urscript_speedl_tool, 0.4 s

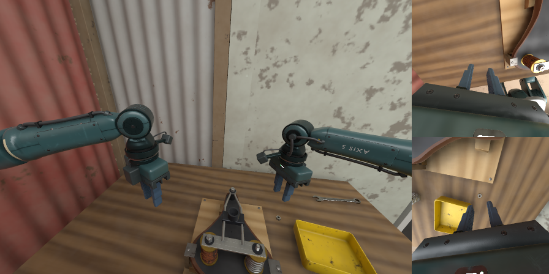R 244 348 352, 1 100 1, -23 -1 97, 30. L -140 295 283, 1 100 0, 80 -1 -60, 31. Base. Camera 469, 0 40 92, 100 0 0

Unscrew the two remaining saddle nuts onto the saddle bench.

speedl(in_tool([0.079, 0.028, -0.098, 0.01, 0.01, 2.07]), a=5) # right
rq_move(185) # right
speedl(in_tool([0.000, 0.000, 0.000, 0.00, 0.00, 0.00]), a=5) # left
rq_move(184) # left
set_base([0.000, 0.000, 0.000])
